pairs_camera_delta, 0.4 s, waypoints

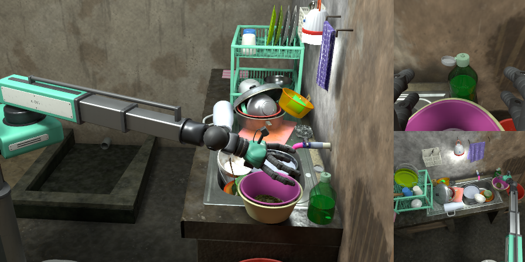R 286 107 1359, 93 35 8, -9 44 -89, 117, tips 18 -67 147, 18 66 146, -18 66 146, -18 -66 146. Camera 883, -1 -90 -44

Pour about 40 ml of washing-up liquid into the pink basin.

position x=+1 y=+23 z=+12 rotation rx=+0.0 ry=+0.4 rz=-0.8 grip=+1 thumb thumb_x=+0 thumb_y=+0 thumb_z=-1 index index_x=+0 index_y=+0 index_z=+0 middle middle_x=+0 middle_y=+0 middle_z=+0 ring ring_x=+0 ring_y=+0 ring_z=+0
